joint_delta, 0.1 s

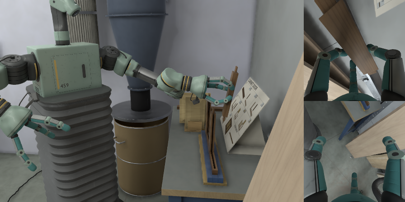R joints 66 71 -59 122 -98 68 -138, 456 -219 260, 30 63 -71, 94 -30 13, 142, tips 0 -82 147, 71 41 147, -71 41 147. L joints 53 43 -46 112 30 -123 22, 631 406 336, 74 65 -17, -66 75 -4, 42, tips 0 41 146, 18 -15 143, -18 -15 143. Torso joints 363. Base. Camera 1183 -379 600, -76 57 -31, 61 79 -2

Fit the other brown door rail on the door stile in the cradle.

R499501500500500499500500m500500500 L471426430421356506563485t500462484i497526491m500525493 B500500500
